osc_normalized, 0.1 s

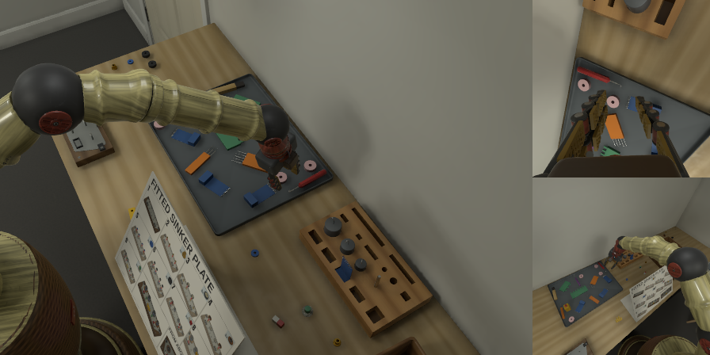R 770 157 123, 18 22 -96, -73 -63 -28, 46. Base. Camera 566 -592 1196, 12 57 -81, 98 -22 -1

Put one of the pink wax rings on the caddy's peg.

[0.006, 0.106, -0.090, -0.127, -0.017, 0.195, 0.30, 0.000, 0.000, 0.000]
